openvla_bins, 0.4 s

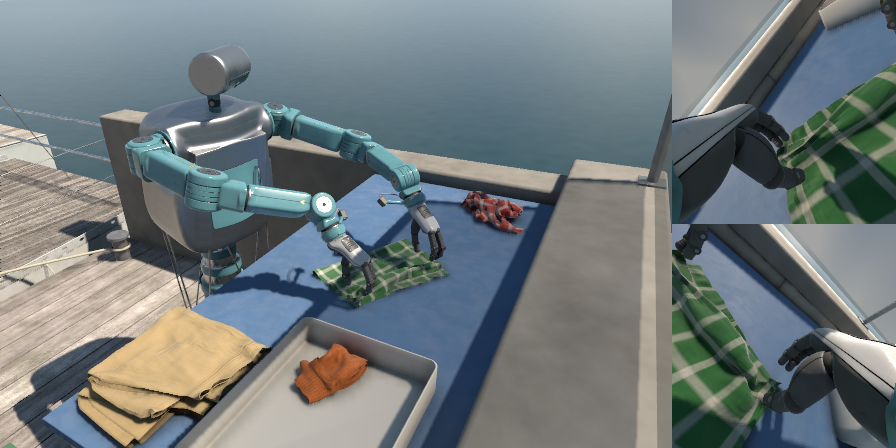R 56 157 1230, 5 90 43, 73 26 -63, 47, tips 15 16 124, 21 78 125, 4 78 125. L 255 81 1367, 5 90 42, -58 -32 75, 48, tips 15 -16 124, 21 -79 125, 4 -78 125. Base. Camera 752, -3 -89 -46

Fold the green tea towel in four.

119 106 112 119 131 119 126 128 128 128 128 128 128 128 128 128 128 94 135 118 125 118 128 128 128 128 128 128 128 128 128 128 128 128 128
